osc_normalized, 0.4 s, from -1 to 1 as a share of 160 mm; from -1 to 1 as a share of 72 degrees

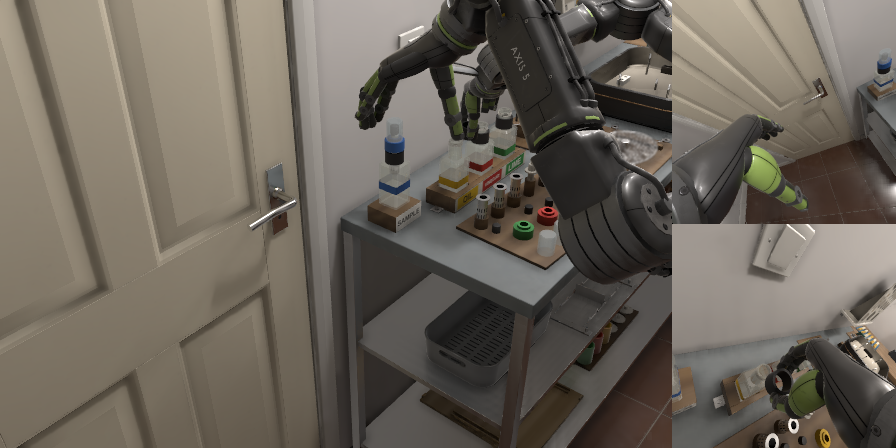R 582 -182 192, 10 -2 -99, 47 -88 7, 33, tips 15 23 124, 24 70 126, 6 71 125, -10 43 56, -22 42 51. L 463 340 442, 0 0 -100, -100 0 0, 96, tips 15 12 123, 21 -106 124, 4 -106 125, -13 -107 122, -28 -104 102. Base. Camera 104 1101 831, 45 -71 -54, -85 -52 -4

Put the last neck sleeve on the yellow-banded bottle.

[0.024, -0.009, -0.006, -0.003, 0.000, 0.000, 0.62, 0.000, 0.000, 0.000, 0.000, 0.000, 0.000, 0.000, 0.000, 0.000, 0.000, 0.000, 0.000, 0.000, 0.000, 0.000, -0.003, -0.002, 0.002, 0.000, 0.000, 0.000, -1.00, 0.000, 0.000, 0.000, 0.000, 0.000, 0.000, 0.000, 0.000, 0.000, 0.000, 0.000, 0.000, 0.000, 0.000, 0.000, 0.000, 0.000, 0.000]
